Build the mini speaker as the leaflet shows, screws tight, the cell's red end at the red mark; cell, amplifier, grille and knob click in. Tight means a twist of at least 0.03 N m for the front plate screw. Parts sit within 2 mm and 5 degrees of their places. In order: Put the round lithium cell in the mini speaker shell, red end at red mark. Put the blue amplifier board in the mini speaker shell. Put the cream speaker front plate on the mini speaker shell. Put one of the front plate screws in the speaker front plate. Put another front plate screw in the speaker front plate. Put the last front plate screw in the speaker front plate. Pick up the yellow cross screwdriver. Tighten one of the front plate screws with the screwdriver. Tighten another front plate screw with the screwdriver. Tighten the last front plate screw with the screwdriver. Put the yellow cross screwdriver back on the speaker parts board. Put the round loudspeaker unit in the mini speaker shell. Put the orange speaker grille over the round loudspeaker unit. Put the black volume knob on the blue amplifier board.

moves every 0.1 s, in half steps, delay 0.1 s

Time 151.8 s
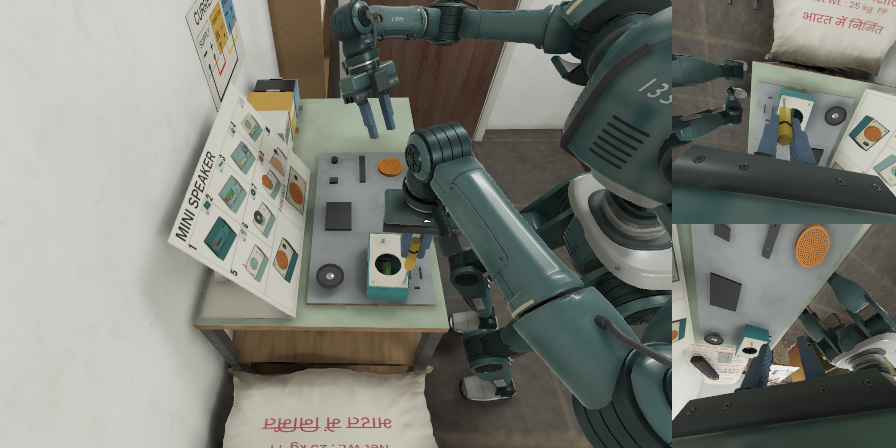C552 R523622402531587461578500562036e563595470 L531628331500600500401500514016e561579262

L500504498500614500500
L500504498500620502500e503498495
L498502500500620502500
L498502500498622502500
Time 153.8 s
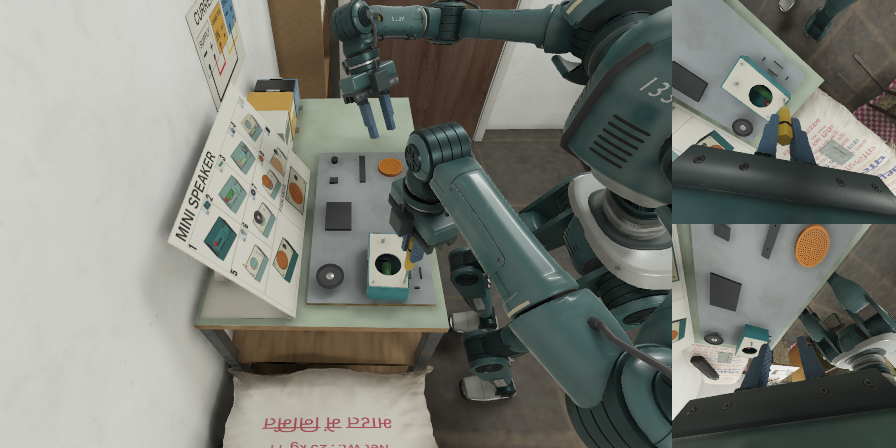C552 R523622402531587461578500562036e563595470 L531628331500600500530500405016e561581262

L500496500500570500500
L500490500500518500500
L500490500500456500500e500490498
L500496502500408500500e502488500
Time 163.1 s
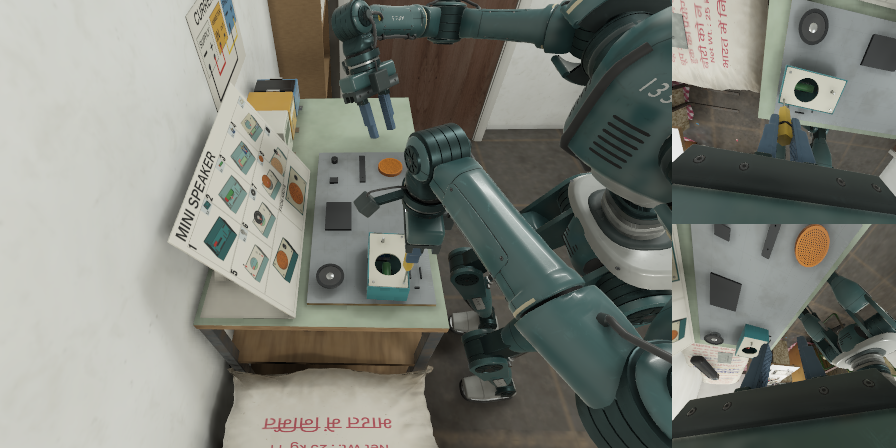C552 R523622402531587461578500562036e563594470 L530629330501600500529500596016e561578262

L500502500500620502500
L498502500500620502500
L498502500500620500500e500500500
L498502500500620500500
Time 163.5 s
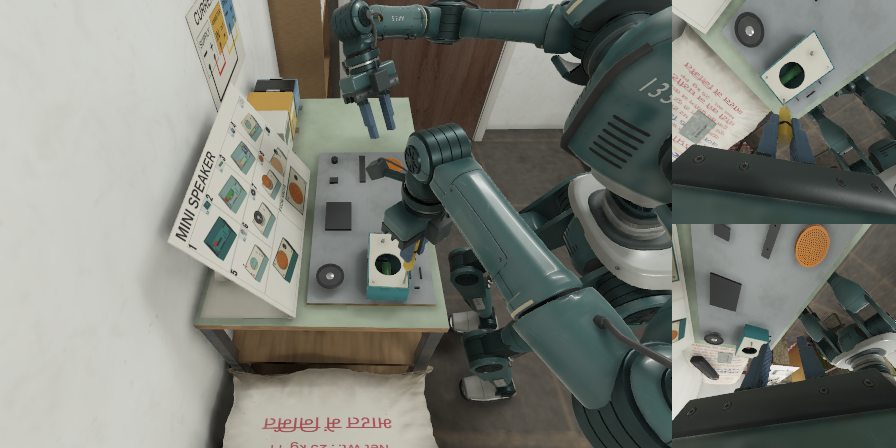C552 R523622402531587461578500562036e563594470 L531629330500600500588500548016e561579262

L500502502500620502500
L500502502500622502500
L500502502500622500500
L498502502500620500500e502496498
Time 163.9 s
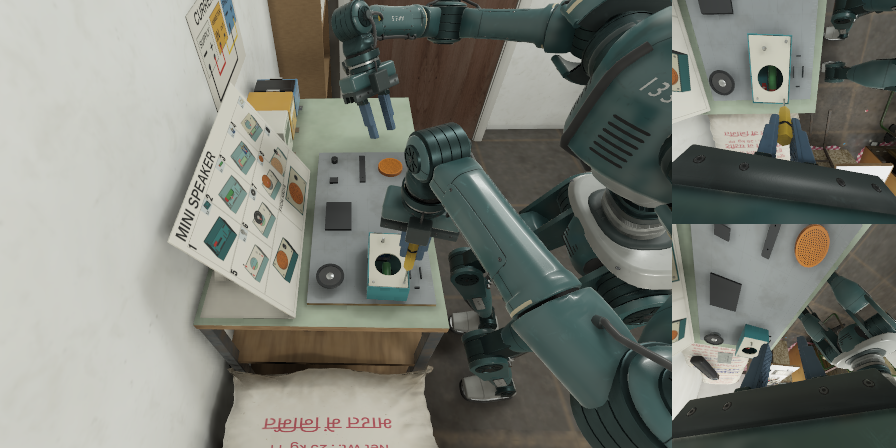C552 R523622402531587461578500562036e563594470 L531629331500600500593500462016e561580262

L500502500500620500500
L500502500500620500500
L500502500500620500500
L500500500500612500500
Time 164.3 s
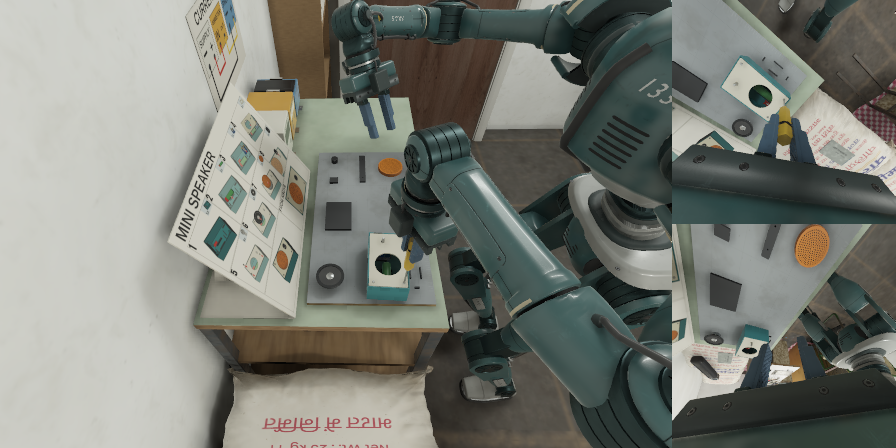C552 R523622402531587461578500562036e563595470 L530629331500600500530500405016e561579262

L500496500500572500500
L500490500500520500500
L500490500500456500500
L500496500500406500500e502490498
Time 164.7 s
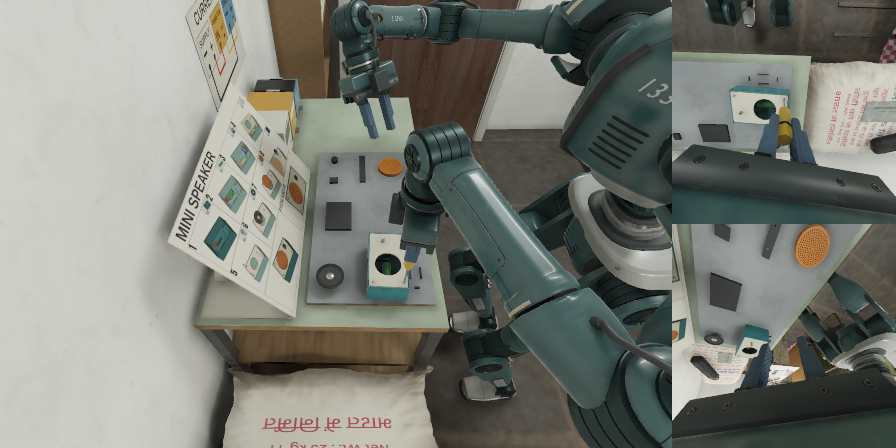C552 R523622402531587461578500562036e563595470 L530628331500600500478500402016e561580262

L500500500500384500500
L500500500502380500500
L500500502502382500500
L500500500500382500500
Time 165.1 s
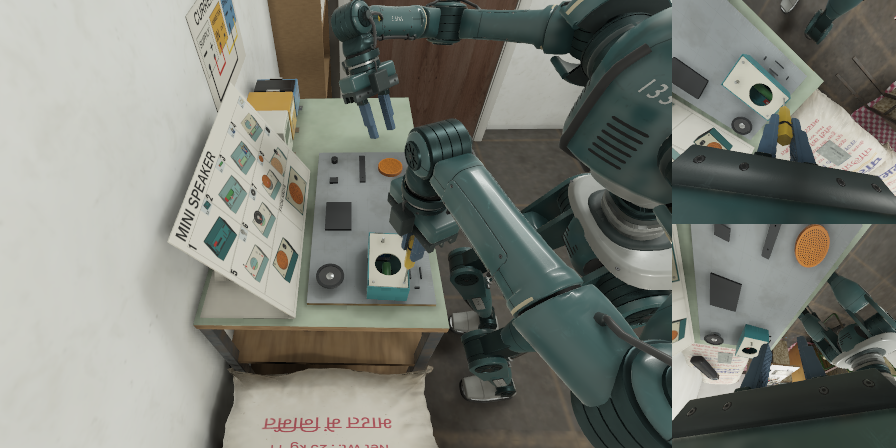C552 R523622402531587461578500562036e563595470 L530627331500600500553500415016e561579262

L498498500500380500500
L498498500500378500500e500492500
L500500500502382500500
L500500500502382500500
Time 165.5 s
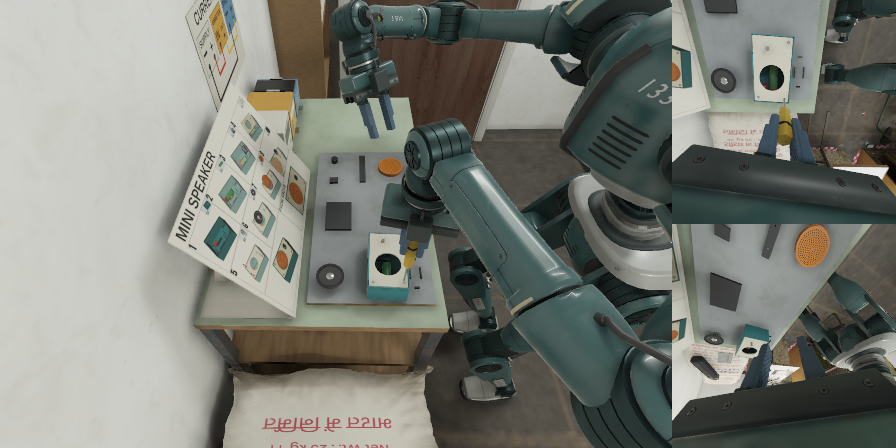C552 R523622402531587461578500562036e563594470 L530627331500600500600500498016e561578262

L502502498500380500500
L500500498500378500500
L500500500500380500500e502492498
L500500500500382500500
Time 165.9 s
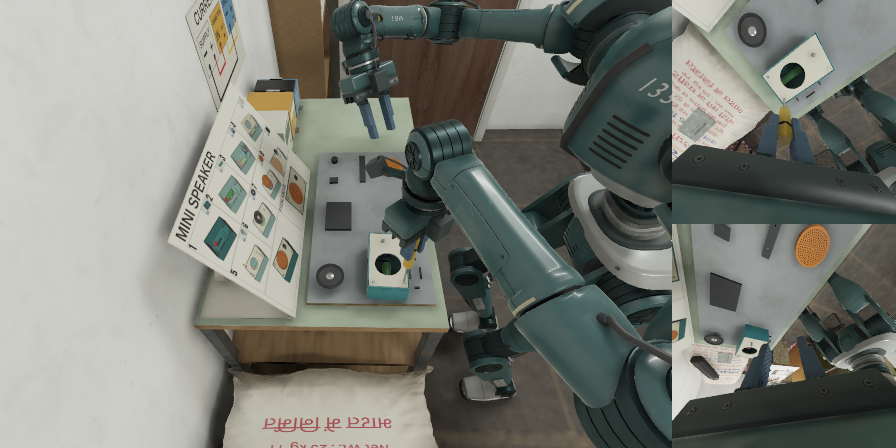C552 R523622402531587461578500562036e563594470 L530627330500600500573500568016e561578262

L500500500500380498500
L502500500502380500500
L502500500502380500500
L500498500500380500500e500492500
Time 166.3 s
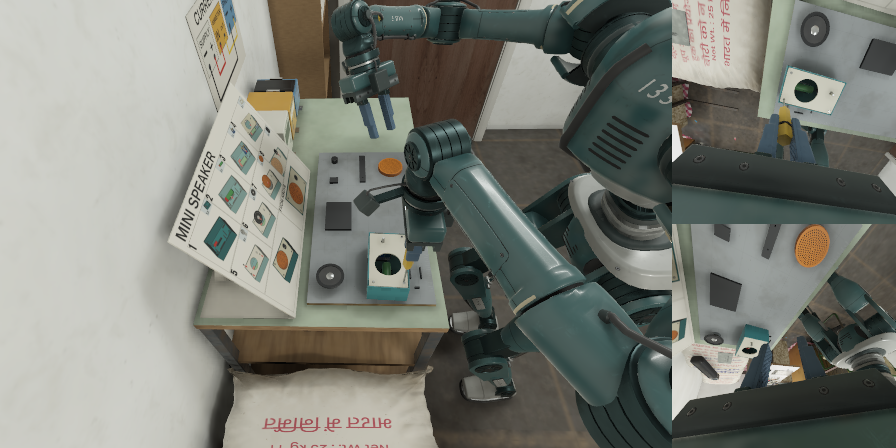C552 R523622402531587461578500562036e563595470 L531627330500600500483500598016e561577261

L500498500500380498500
L500500502500380500500
L500502500500380500500
L500500500502388500500e500492502
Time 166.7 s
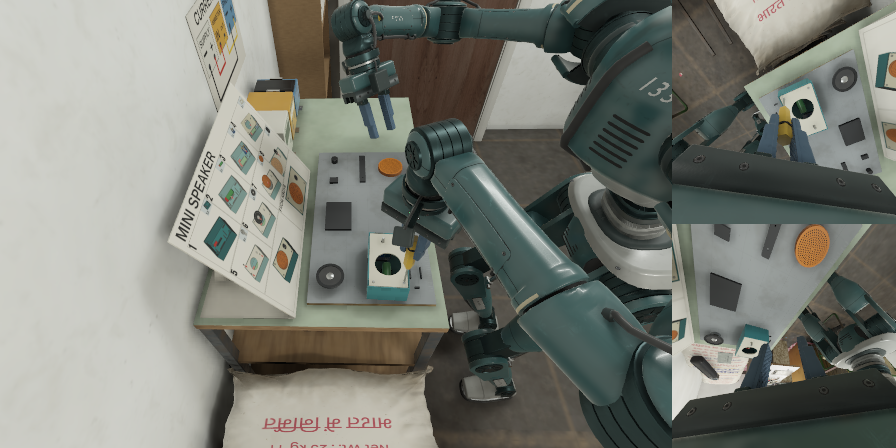C552 R523622402531587461578500562036e563594470 L531627331500600500413500549016e561576262

L500500500502430500500
L500500500500474500500
hold
L500500500
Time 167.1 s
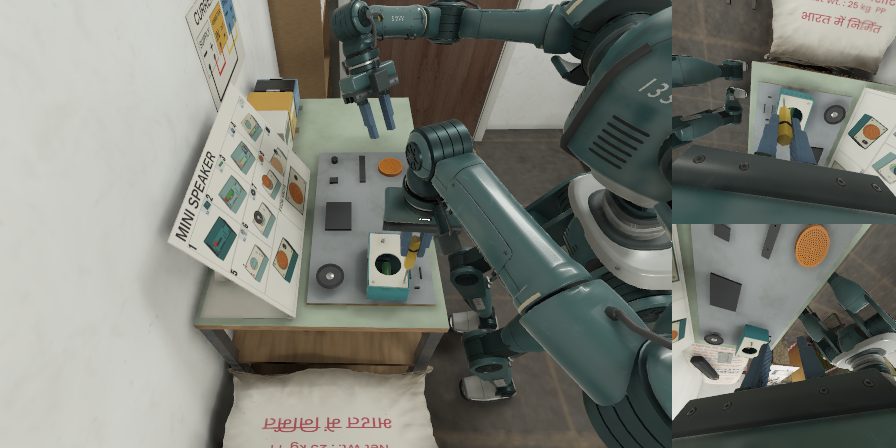C552 R523622402531587461578500562036e563594470 L531627331500600500400500509016e561575261

L500500500500500500500
L500506500
L500510500500508500500
L500508500500548500500
L500504500500592500500
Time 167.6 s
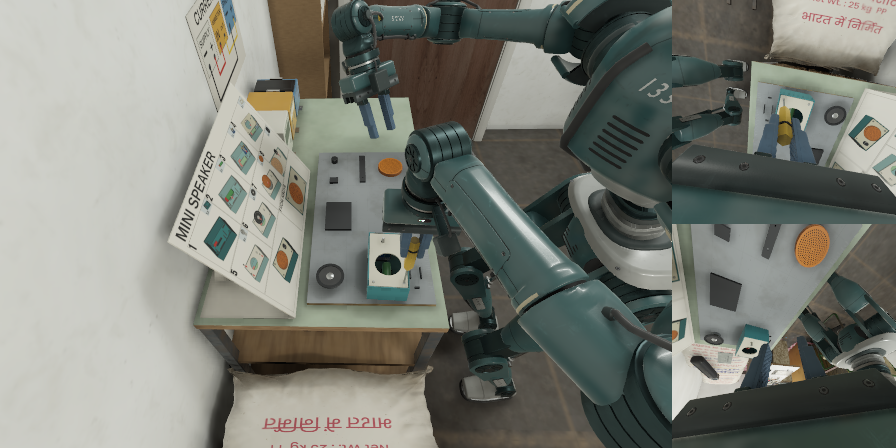C552 R523622402531587461578500562036e563594470 L531629331500600500401500515016e561576262

L500502498500616500500
L500502498500620500500
L500502500500618500500e500500500
L500502500498620502500
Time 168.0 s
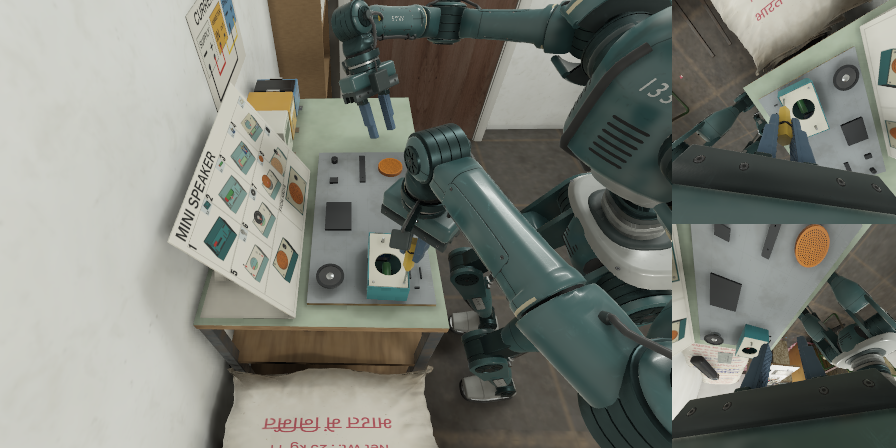C552 R523622402531587461578500562036e563594470 L531629330500600500444500583016e561577261

L500502500498622502500
L498502500500620500500
L498502500500620500500
L498502500500620502500e502500498
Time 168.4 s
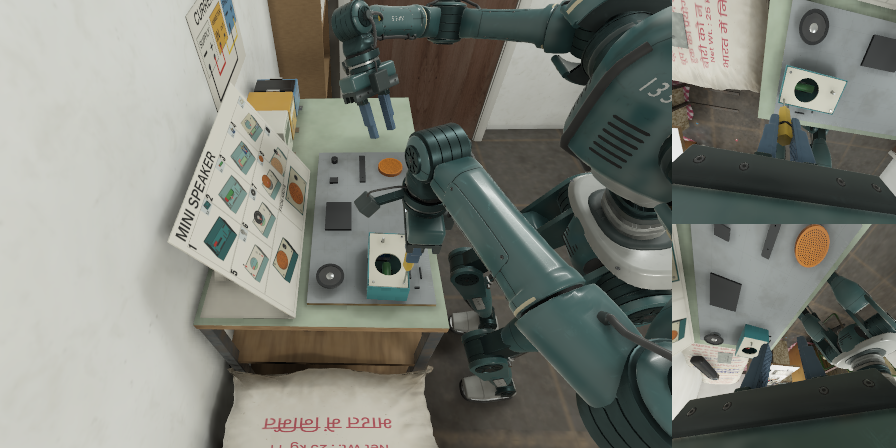C552 R523622402531587461578500562036e563594470 L530629330501600500529500596016e561578262

L500502500500620502500
L498502500500622502500
L498502500500622500500
L498502500500618500500
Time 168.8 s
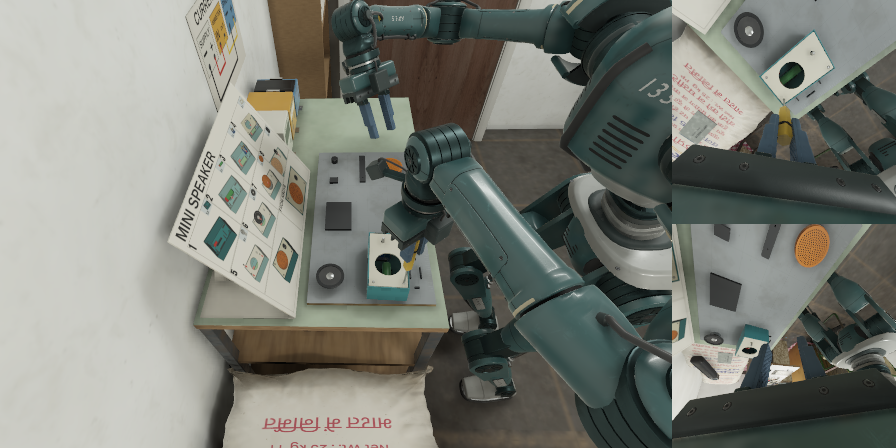C552 R523622402531587461578500562036e563595470 L531629330500600500588500548016e561578262

L500502502500618502500e502498498
L500502502500620502500
L500502500500622500500
L500502500500620500500
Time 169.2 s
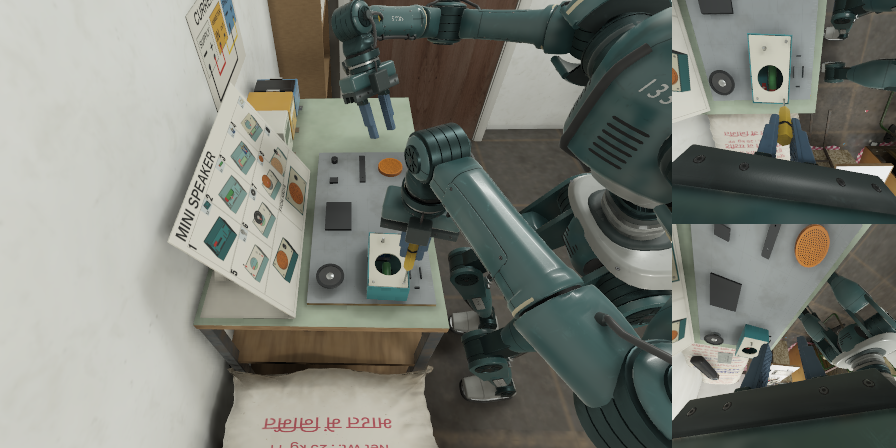C552 R523622402531587461578500562036e563595470 L531629331500600500593500463016e561578262

L500502500500620500500
L500502502500620500500
L500500502500620500500e500498500
L500500500500612500500
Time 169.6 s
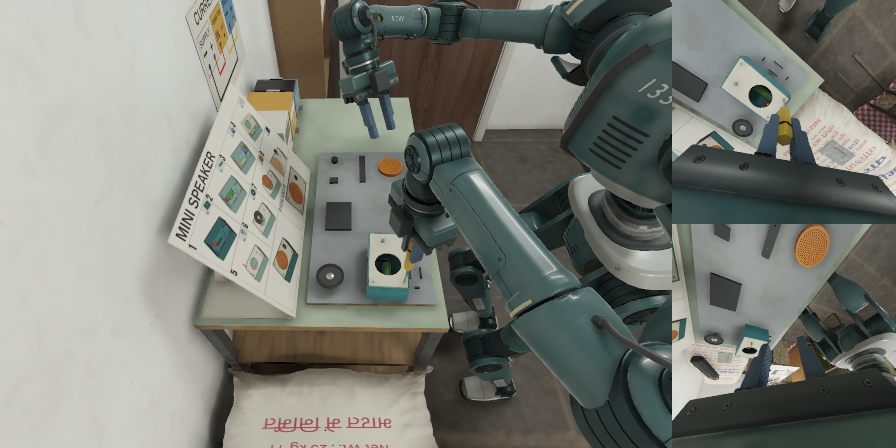C552 R523622402531587461578500562036e563595470 L530629331500600500519500402016e561579262

L500494500500572500500
L500490500500520500500
L500490500500454500500
L500496500500406500500
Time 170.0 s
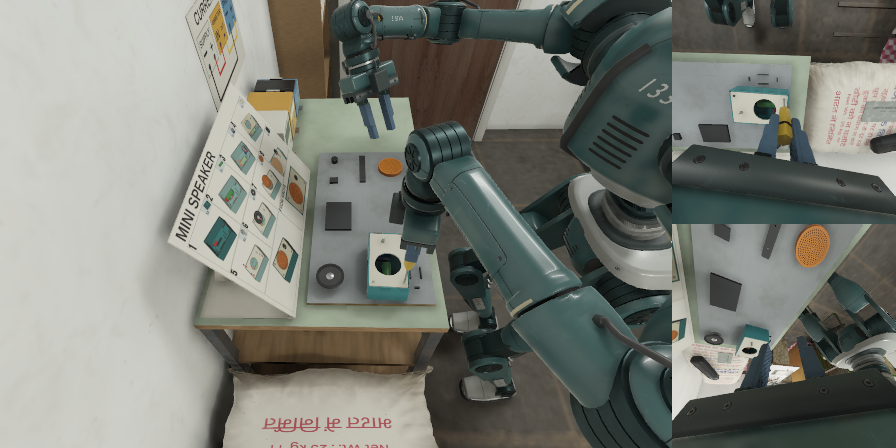C552 R523622402531587461578500562036e563595470 L531628331500600500478500402016e561579262

L500500500502386500500
L498500500502382500500e500490502
L498500500500380500500
L500498500500380500500
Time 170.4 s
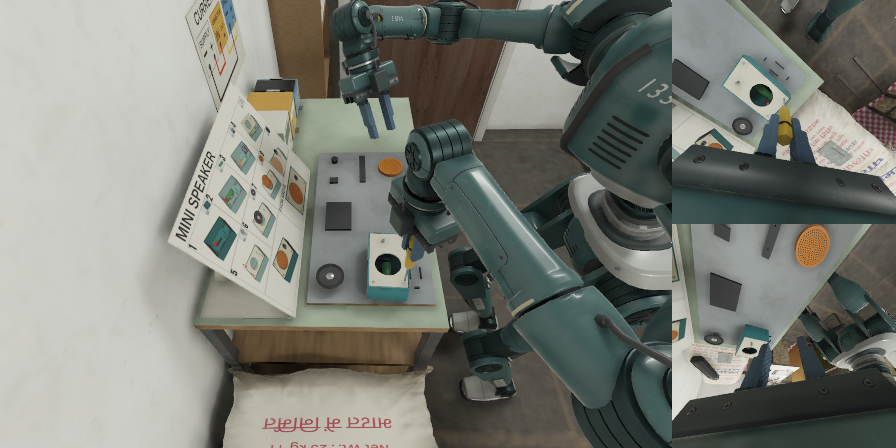C552 R523622402531587461578500562036e562595470 L530627331500600500561500421016e561578262

L500500500502378500500
L500500500502380500500
L500500500500380498500
L500500500500380498500
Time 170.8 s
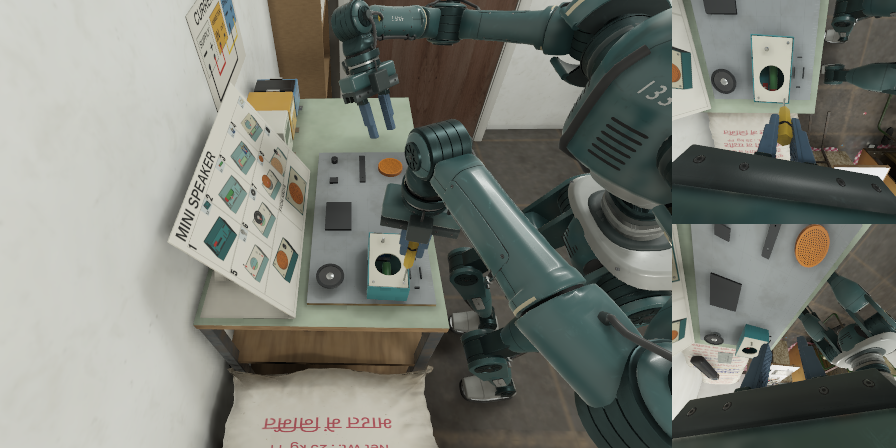C552 R523622402531587461578500562036e562595470 L530627331500600500599500486016e561578262

L500500500500382500500e502490498
L500500498500380500500
L500500498500380500500
L502502500500380500500
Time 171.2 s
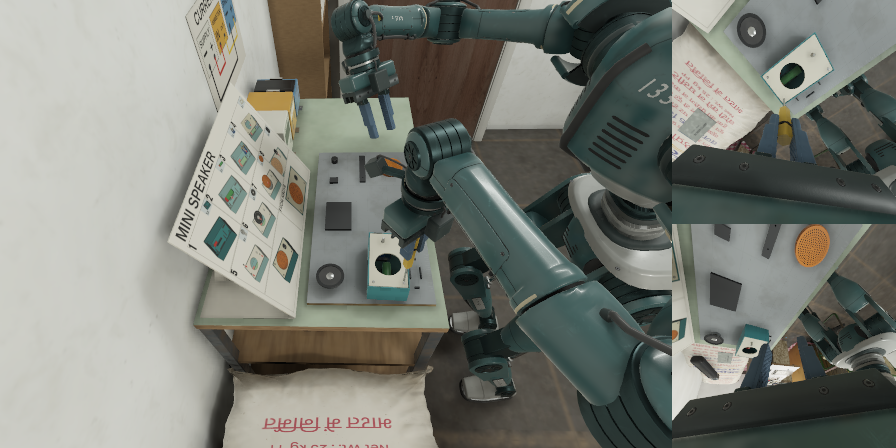C552 R523622402531587461578500562036e563594470 L530627331500600500573500568016e561576262

L502500500500380500500
L500500500500378500500
L500500500500378500500e500494500
L500500500500382500500
